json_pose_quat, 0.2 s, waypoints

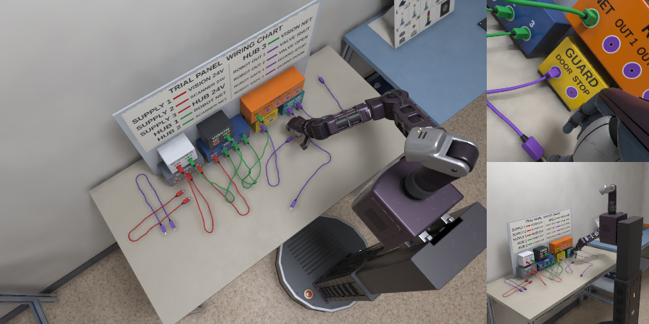R 500 -65 62, 7 -6 -100, 98 18 6, 17, tips 13 19 104, 13 60 105, 5 36 62, -8 33 55, -18 33 50. Base. Camera 80 473 1322, 32 -22 -92, -58 -81 -1
{"arm": {"position": [0.500, -0.065, 0.062], "rotation": [0.047, 0.641, 0.766, 0.001], "gripper": 0.017, "thumb": [0.013, 0.019, 0.104], "index": [0.013, 0.060, 0.105], "middle": [0.005, 0.036, 0.062], "ring": [-0.008, 0.033, 0.055], "little": [-0.018, 0.033, 0.050]}, "base": [0.000, 0.000, 0.000]}

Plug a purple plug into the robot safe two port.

{"arm": {"position": [0.500, -0.065, 0.061], "rotation": [0.013, 0.681, 0.732, -0.005], "little": [-0.018, 0.033, 0.049]}}
